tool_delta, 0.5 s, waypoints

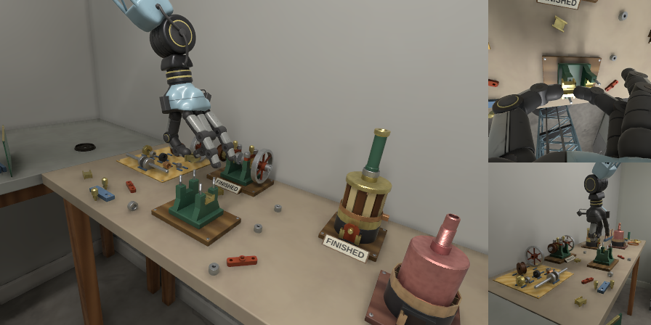R -107 246 650, 21 97 -13, 81 -25 -53, 15, tips 0 -22 158, 30 96 175, 0 16 160, -30 96 176. Base. Camera 1253, 3 36 93, 100 -9 0

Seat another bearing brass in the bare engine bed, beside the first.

R466512514500498504485t500504498i500498501m500494497r500499500 B500500500
